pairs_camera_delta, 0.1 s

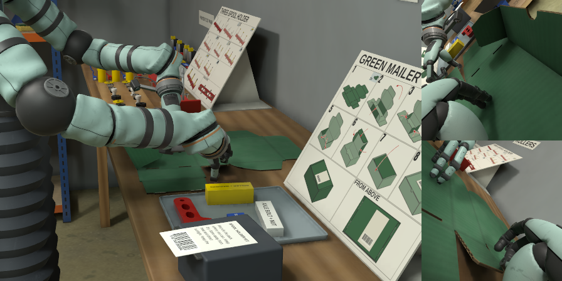R 23 60 1320, 14 78 61, 33 -62 71, 29, tips 13 11 91, 14 68 91, 5 36 62. L -95 4 1491, 1 96 27, -28 -26 92, 81, tips 13 6 104, 18 -89 104, 3 -90 105. Base. Camera 446, 0 -96 -29

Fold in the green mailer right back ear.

R: position x=+0 y=-2 z=+10 rotation rx=-1.2 ry=-2.5 rz=-0.2 grip=+1 thumb thumb_x=+1 thumb_y=-1 thumb_z=+0 index index_x=+0 index_y=+0 index_z=+0 middle middle_x=+0 middle_y=+0 middle_z=+0 | L: position x=-1 y=+13 z=+4 rotation rx=+1.7 ry=+0.1 rz=+1.1 thumb thumb_x=-2 thumb_y=-1 thumb_z=+0 middle middle_x=+0 middle_y=-6 middle_z=+1 | base forward=+0 left=+0 turn_left=+0.0
